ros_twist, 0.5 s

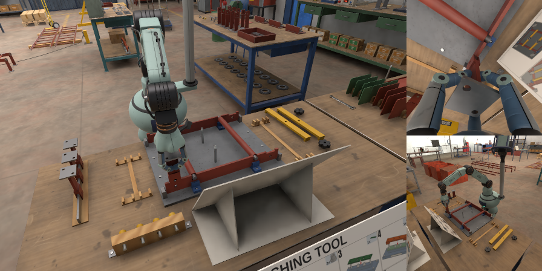R 594 -82 143, 0 0 -100, 100 2 0, 3, tips 0 -13 145, 6 5 142, -7 5 142. Base. Camera 1174 -179 676, -77 27 -58, 36 93 -4

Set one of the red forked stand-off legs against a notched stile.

twist: {linear: {x: -0.002, y: 0.001, z: -0.012}, angular: {x: 0.00, y: 0.00, z: 0.00}}
gripper: {position: 0.007}
thumb: {thumb_x: 0.000, thumb_y: 0.000, thumb_z: 0.000}
index: {index_x: 0.000, index_y: 0.000, index_z: 0.000}
middle: {middle_x: 0.000, middle_y: 0.000, middle_z: 0.000}
cmd_vel: {linear: {x: 0.000, y: 0.000}, angular: {z: 0.000}}
